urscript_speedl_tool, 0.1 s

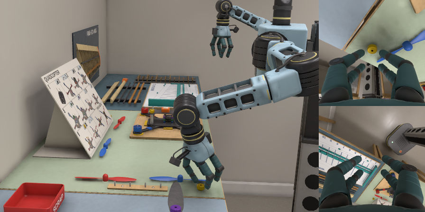R 299 254 1959, 0 100 0, 45 0 -89, 42, tips 19 -29 131, 19 29 131, -19 29 131, -19 -29 131. L 137 477 1041, 29 93 22, -62 1 78, 30, tips 18 23 131, 19 -23 131, -19 -23 131, -19 23 131. Base. Camera 509, 1 26 97, 100 -2 0

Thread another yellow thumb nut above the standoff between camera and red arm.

speedl(in_tool([0.000, 0.000, 0.000, 0.00, 0.00, 0.00]), a=5) # right
rq_move(159) # right
set_thumb([0.000, 0.000, 0.000]) # right
set_index([0.000, 0.000, 0.000]) # right
set_middle([0.000, 0.000, 0.000]) # right
set_ring([0.000, 0.000, 0.000]) # right
speedl(in_tool([0.000, 0.000, 0.000, 0.00, 0.00, 0.00]), a=5) # left
rq_move(187) # left
set_thumb([0.000, 0.000, 0.000]) # left
set_index([0.000, 0.000, 0.000]) # left
set_middle([0.000, 0.000, 0.000]) # left
set_ring([0.000, 0.000, 0.000]) # left
set_base([0.000, 0.000, 0.00])
